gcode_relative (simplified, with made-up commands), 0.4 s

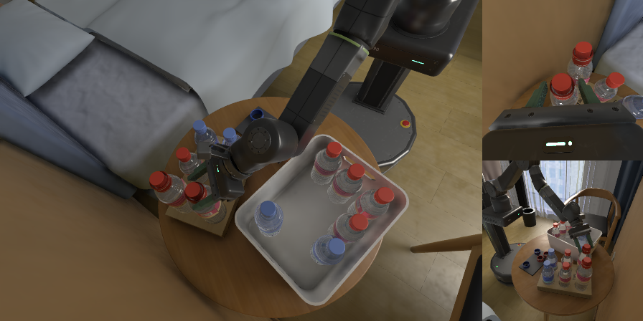R 850 -243 922, 59 -53 -61, -67 -74 0, 62. Camera 899 -9 1450, -28 -32 -90, -54 83 -12

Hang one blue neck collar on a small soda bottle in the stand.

G91 G1 X-2.4 Y1.9 Z4.7
